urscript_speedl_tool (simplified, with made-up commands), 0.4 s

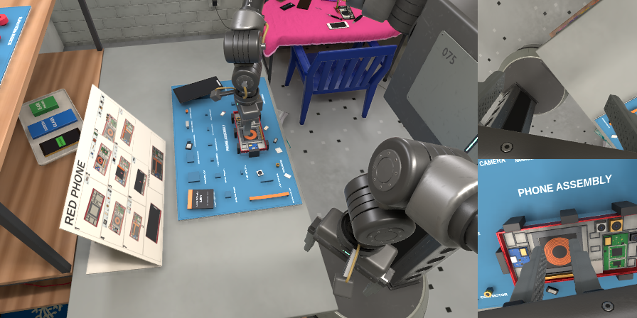R 23 773 695, 0 100 0, -23 0 97, 26. L 178 592 206, 0 100 0, -76 0 65, 110. Base. Camera 836, 0 80 60, 100 0 0

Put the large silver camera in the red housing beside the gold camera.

right: speedl(in_tool([-0.010, -0.201, 0.008, 0.00, 0.00, -0.23]), a=5)
right: rq_move(195)
left: speedl(in_tool([0.000, 0.000, 0.000, 0.00, 0.00, 0.00]), a=5)
left: rq_move(0)
set_base([0.000, 0.000, 0.000])
